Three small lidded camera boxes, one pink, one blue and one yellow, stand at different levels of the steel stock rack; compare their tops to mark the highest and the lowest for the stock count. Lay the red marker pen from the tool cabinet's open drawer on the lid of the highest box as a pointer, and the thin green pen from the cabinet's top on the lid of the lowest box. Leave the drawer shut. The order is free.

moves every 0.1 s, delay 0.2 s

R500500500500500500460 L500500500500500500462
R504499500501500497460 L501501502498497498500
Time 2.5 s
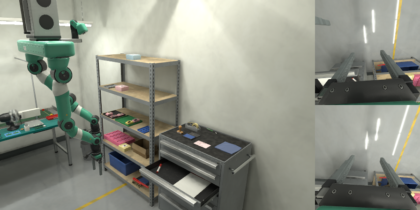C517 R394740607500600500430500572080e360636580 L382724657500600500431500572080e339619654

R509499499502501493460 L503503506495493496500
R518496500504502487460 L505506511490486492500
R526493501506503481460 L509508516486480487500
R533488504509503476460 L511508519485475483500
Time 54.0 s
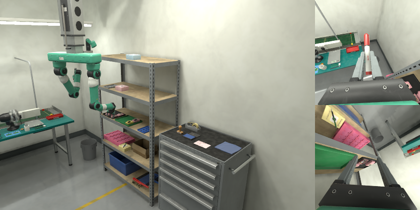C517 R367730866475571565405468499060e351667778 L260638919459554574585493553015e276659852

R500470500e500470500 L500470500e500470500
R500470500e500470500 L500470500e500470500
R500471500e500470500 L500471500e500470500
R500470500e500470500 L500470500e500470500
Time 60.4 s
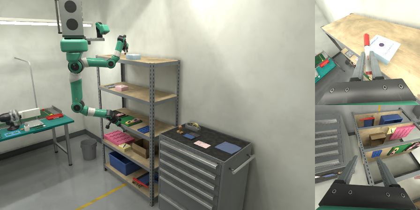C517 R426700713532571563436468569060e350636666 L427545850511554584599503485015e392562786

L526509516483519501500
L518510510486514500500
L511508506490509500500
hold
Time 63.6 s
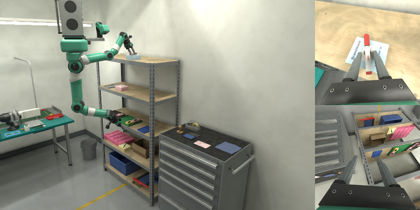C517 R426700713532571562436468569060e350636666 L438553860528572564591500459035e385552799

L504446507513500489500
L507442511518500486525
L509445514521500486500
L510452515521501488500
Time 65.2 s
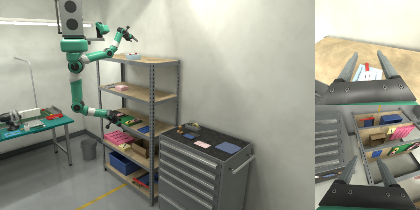C517 R426700713532571562436468569060e350636666 L442523866543538582590495456060e386548798

hold
hold
hold
hold
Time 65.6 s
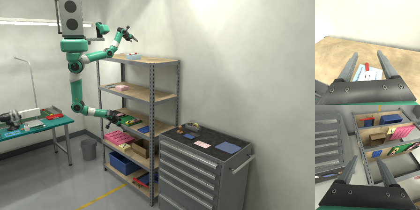C517 R426700713532571562436468569060e350636666 L442523866543538582590495456060e386548798

done
